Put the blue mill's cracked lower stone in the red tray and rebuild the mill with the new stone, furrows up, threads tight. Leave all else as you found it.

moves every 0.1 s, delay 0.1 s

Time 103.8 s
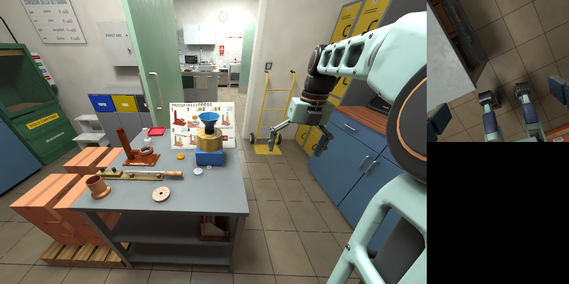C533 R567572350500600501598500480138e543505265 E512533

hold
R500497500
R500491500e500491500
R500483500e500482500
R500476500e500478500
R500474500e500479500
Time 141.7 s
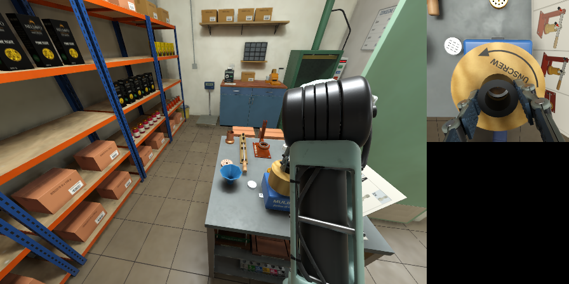C533 R583605369500600500597500524052e537518297 E512533

R499497499500470501500
R499497499500489501500
hold
hold
R500497499500481500500
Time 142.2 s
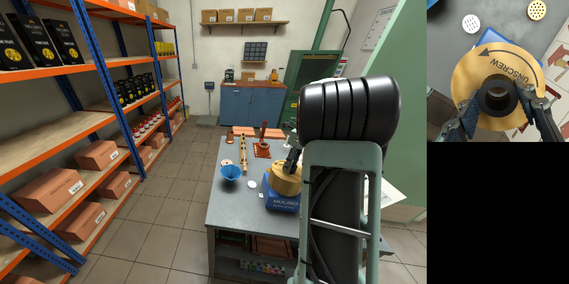C533 R583605369500600500575501566052e540517295 E512533

R500497499500461500500e504498497
R500497500501454500500
R500497500501454500500
R500497499500454501500
R500497499500454501500
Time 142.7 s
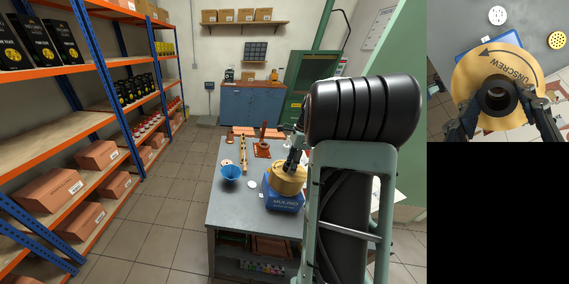C533 R583605369500600500520500598052e543516293 E512533

R500497500500453500500
R500497499500453500500e504499497
R499497499500454501500
R499497500500457501500
R500497500501473500500
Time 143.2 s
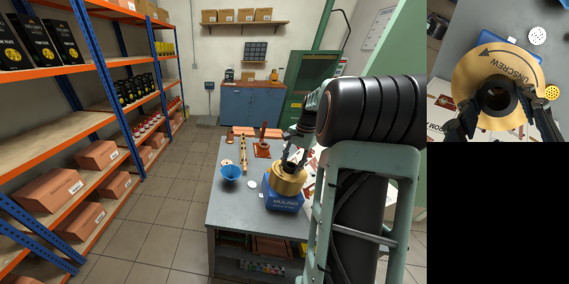C533 R583605369500600500437500578052e547515292 E512533

R500497499501491500500
R500497499500499500500
hold
hold
R500496499
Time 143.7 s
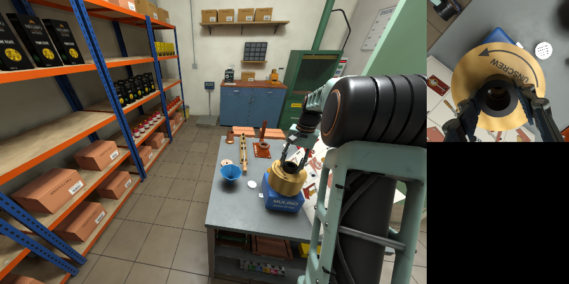C533 R583605369500600500420500560052e548515291 E512533

R500495499
R500495500
hold
hold
hold
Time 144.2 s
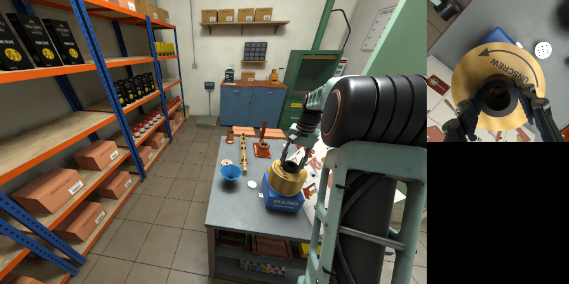C533 R583604369500600500420500560052e548515291 E512533

R500490499
R500480499
R500469499
R500459500500501500500
R500451501500505500500
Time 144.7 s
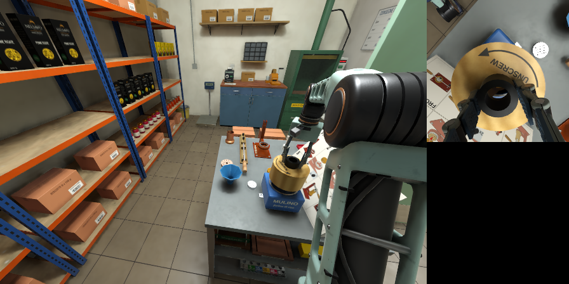C533 R583595368500600500420500561052e548514290 E512533

R497449500501511499500
R484458496501516499500
R468472493500519500500
R456490490500520500500
R452504489500521500500
